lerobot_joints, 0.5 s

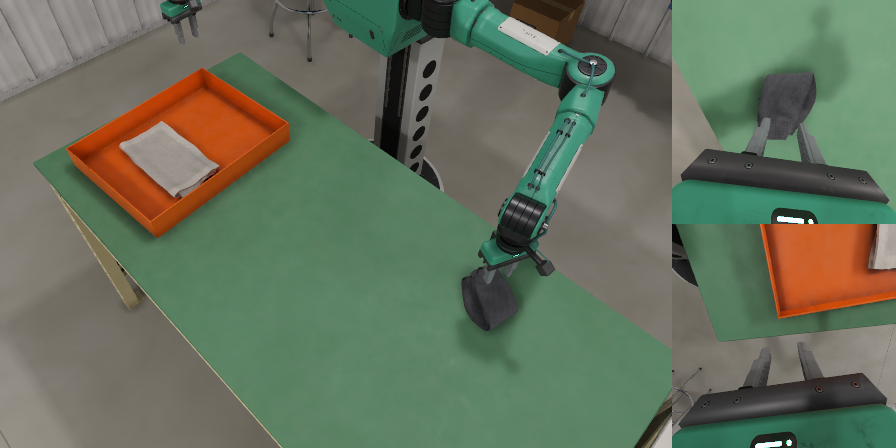R joints 89 74 -90 119 -91 89 -52, 477 -382 175, 1 0 -100, 99 13 1, 40. L joints 84 95 -96 80 92 -79 -126, 400 767 110, 0 1 -100, 94 -35 -1, 40. Torso joints 653. Base. Camera 1101 1018 1145, -40 -46 -79, -75 66 0
{"right_j1.pos": 89.2, "right_j2.pos": 74.3, "right_j3.pos": -90.4, "right_j4.pos": 119.4, "right_j5.pos": -91.3, "right_j6.pos": 88.7, "right_j7.pos": -52.3, "right_grip.pos": 36, "left_j1.pos": 84.1, "left_j2.pos": 95.2, "left_j3.pos": -95.8, "left_j4.pos": 80.3, "left_j5.pos": 92.1, "left_j6.pos": -78.5, "left_j7.pos": -125.7, "left_grip.pos": 37, "t1.pos": 652.8, "forward.pos": 0.0, "left.pos": 0.0, "turn_left.pos": 0.0}

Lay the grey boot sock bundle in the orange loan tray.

{"right_j1.pos": 89.2, "right_j2.pos": 74.3, "right_j3.pos": -90.5, "right_j4.pos": 119.4, "right_j5.pos": -91.3, "right_j6.pos": 88.7, "right_j7.pos": -52.3, "right_grip.pos": 36, "left_j1.pos": 81.5, "left_j2.pos": 94.4, "left_j3.pos": -98.0, "left_j4.pos": 80.2, "left_j5.pos": 92.9, "left_j6.pos": -73.6, "left_j7.pos": -125.2, "left_grip.pos": 94, "t1.pos": 652.8, "forward.pos": 0.0, "left.pos": 0.2, "turn_left.pos": 0.0}
